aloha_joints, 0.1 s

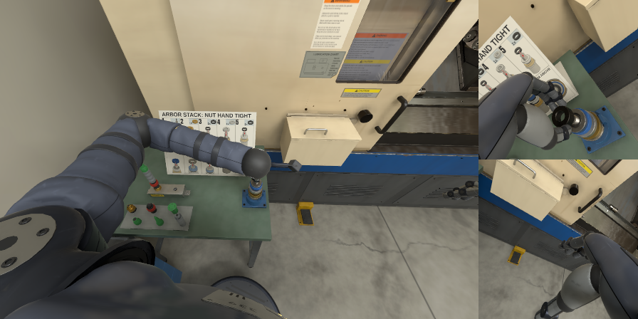R joints 6 67 18 130 71 -89 22, 423 -360 345, 0 0 -100, 98 17 0, 96, tips 15 -12 123, 21 106 124, 4 106 125, -13 107 122, -28 104 102. L joints 73 35 -94 121 35 -96 106, 479 106 184, 0 -1 -100, -95 -32 0, 26, tips 15 -25 124, 24 -66 125, 6 -67 125, -10 -43 56, -22 -42 51. Torso joints 852. Base. Head 22 50. Camera 122 27 699, 60 24 -77, 37 -93 0
[1.278, 0.604, -1.641, 2.106, 0.617, -1.669, 1.845, 0.27, 0.015, -0.025, 0.124, 0.024, -0.066, 0.125, 0.006, -0.067, 0.125, -0.010, -0.043, 0.056, -0.022, -0.042, 0.051, 0.096, 1.175, 0.323, 2.276, 1.238, -1.549, 0.388, 1.00, 0.015, -0.012, 0.123, 0.021, 0.106, 0.124, 0.004, 0.106, 0.125, -0.013, 0.107, 0.122, -0.028, 0.104, 0.102, 0.852, 0.000, 0.000, 0.000, 0.383, 0.872]

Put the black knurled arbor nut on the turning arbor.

[1.272, 0.576, -1.638, 2.090, 0.624, -1.697, 1.863, 0.12, 0.019, -0.047, 0.118, 0.022, -0.054, 0.122, 0.006, -0.057, 0.122, -0.011, -0.042, 0.056, -0.021, -0.041, 0.051, 0.096, 1.174, 0.321, 2.278, 1.237, -1.549, 0.390, 1.00, 0.015, -0.012, 0.123, 0.021, 0.106, 0.124, 0.004, 0.106, 0.125, -0.013, 0.107, 0.122, -0.028, 0.104, 0.102, 0.853, 0.000, 0.000, 0.000, 0.383, 0.872]
